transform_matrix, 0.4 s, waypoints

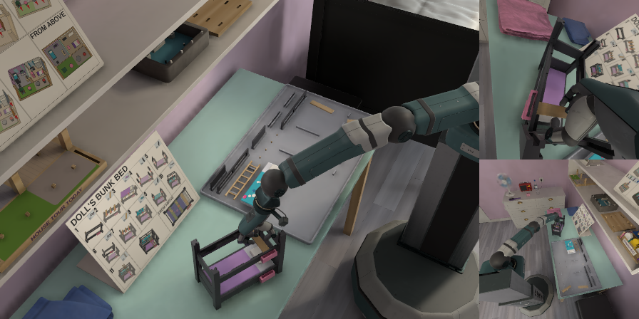R 624 -452 141, -15 31 -94, 59 -74 -34, 17, tips 17 25 106, 17 69 107, 6 44 74. Base. Camera 1403 -34 1508, -56 -35 -75, -52 85 -1
matrix: 0.796 0.586 -0.152 0.624 0.602 -0.737 0.309 -0.452 0.068 -0.337 -0.939 0.141; gripper: 0.017; thumb: 0.017 0.025 0.106; index: 0.017 0.069 0.107; middle: 0.006 0.044 0.074
base: 0.000 0.000 0.000

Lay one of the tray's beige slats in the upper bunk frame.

matrix: 0.796 0.587 -0.151 0.629 0.602 -0.737 0.307 -0.454 0.069 -0.335 -0.940 0.177; gripper: 0.016; index: 0.017 0.068 0.107; middle: 0.006 0.044 0.073
